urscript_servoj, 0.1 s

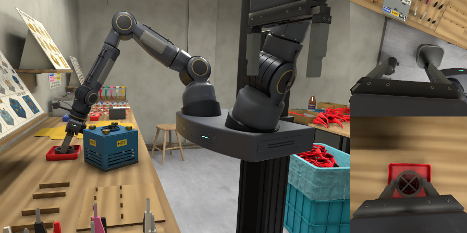R joints 10 53 -11 94 -52 7 40, 572 -328 33, 40 -6 -91, -15 -99 0, 70. L joints 4 -6 -25 102 -21 75 -24, 299 439 343, 0 0 -100, 0 -100 0, 110. Torso joints 582. Base. Camera 654 744 337, -46 -87 -17, -88 47 2
servoj([0.1809, 0.9216, -0.1999, 1.6336, -0.9151, 0.1211, 0.6998]) # right
rq_move(94) # right
servoj([0.0643, -0.1100, -0.4287, 1.7831, -0.3660, 1.3036, -0.4243]) # left
rq_move(0) # left
set_torso([0.582])
set_base([0.000, 0.000, 0.0000])

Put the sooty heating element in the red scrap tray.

servoj([0.1778, 0.9280, -0.2060, 1.6318, -0.9147, 0.1153, 0.7028]) # right
rq_move(119) # right
set_base([0.000, 0.000, 0.0003])
